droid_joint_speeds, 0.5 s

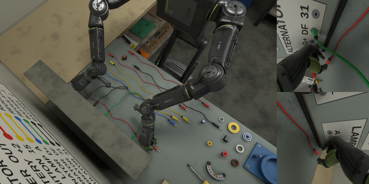R joints 86 19 -114 62 41 -68 51, 672 -253 43, 4 -64 -77, 100 3 2, 20, tips 15 21 124, 15 70 125, 6 43 74, -10 40 67, -21 39 59. L joints 89 21 -122 63 47 -65 54, 662 287 34, -1 64 -77, -100 -2 0, 9, tips 15 -30 124, 15 -64 125, 7 -44 74, -10 -40 66, -21 -39 59. Torso joints 458. Base. Camera 732 302 922, -26 -27 -93, -64 77 -5

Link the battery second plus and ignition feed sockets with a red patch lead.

[-0.01, -0.01, 0.00, -0.01, 0.00, 0.01, 0.00, 0.73, 0.000, 0.000, 0.000, 0.002, 0.006, -0.002, 0.000, 0.000, 0.000, 0.000, 0.000, 0.000, 0.000, 0.000, 0.000, -0.01, -0.02, 0.01, -0.04, 0.01, 0.01, -0.02, 0.90, 0.000, 0.000, 0.000, 0.000, 0.000, 0.000, 0.000, 0.000, 0.000, 0.000, 0.000, 0.000, 0.000, 0.000, 0.000, 0.000, 0.000, 0.000, 0.000]
